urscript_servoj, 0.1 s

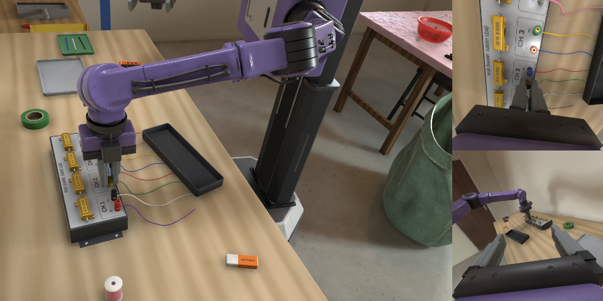R joints 134 62 35 132 70 -26 44, 446 -47 225, 32 94 -7, 93 -33 -15, 94. L joints -66 129 -135 64 89 89 -105, 588 464 65, 0 0 -100, -99 -13 0, 11. Torso joints 649. Camera 605 1040 630, -32 -71 -63, -95 28 16
servoj([2.3316, 1.0775, 0.6112, 2.3015, 1.2234, -0.4555, 0.7638]) # right
rq_move(0) # right
servoj([-1.1460, 2.2541, -2.3524, 1.1136, 1.5571, 1.5597, -1.8388]) # left
rq_move(226) # left
set_torso([0.649])

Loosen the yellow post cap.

servoj([2.3297, 1.0770, 0.6119, 2.3007, 1.2242, -0.4560, 0.7626]) # right
servoj([-1.1454, 2.2585, -2.3599, 1.1098, 1.5659, 1.5554, -1.7354]) # left
rq_move(255) # left
